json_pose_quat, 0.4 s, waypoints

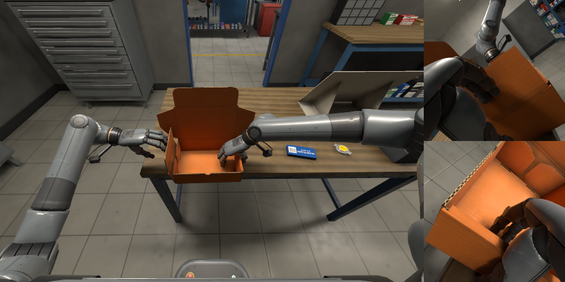R 508 -88 821, 1 -8 -100, 0 100 -8, 57, tips 17 11 123, 27 89 124, 6 81 124, -15 76 121. L 498 206 908, 4 -58 -82, -6 81 -58, 58, tips 17 -9 124, 27 -84 125, 6 -84 125, -16 -84 121. Base. Head 0 49. Camera 125 1 1392, 66 0 -75, 0 -100 0
{"right": {"position": [0.508, -0.088, 0.821], "rotation": [0.005, -0.001, 0.999, -0.039], "gripper": 0.057, "thumb": [0.017, 0.011, 0.123], "index": [0.027, 0.089, 0.124], "middle": [0.006, 0.081, 0.124], "ring": [-0.015, 0.076, 0.121]}, "left": {"position": [0.498, 0.206, 0.908], "rotation": [0.011, -0.037, 0.952, -0.304], "gripper": 0.058, "thumb": [0.017, -0.009, 0.124], "index": [0.027, -0.084, 0.125], "middle": [0.006, -0.084, 0.125], "ring": [-0.016, -0.084, 0.121]}, "base": [0.000, 0.000, 0.000], "head": [0.001, 0.850]}

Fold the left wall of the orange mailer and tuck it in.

{"right": {"position": [0.508, -0.095, 0.808], "rotation": [0.006, 0.000, 0.998, -0.061], "gripper": 0.054, "index": [0.026, 0.081, 0.125], "ring": [-0.016, 0.076, 0.121]}, "left": {"position": [0.501, 0.203, 0.907], "rotation": [0.010, -0.039, 0.952, -0.303], "middle": [0.006, -0.085, 0.125], "ring": [-0.016, -0.085, 0.121]}, "head": [0.012, 0.851]}
